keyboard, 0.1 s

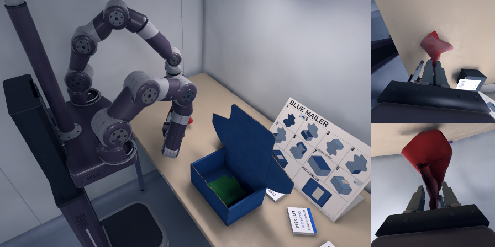R -67 812 986, 7 3 100, -100 0 7, 44. L -66 748 1031, 0 100 0, 98 0 20, 8. Base. Camera 951, -2 66 75, 100 3 0

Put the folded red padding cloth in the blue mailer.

R> w4 L> x4
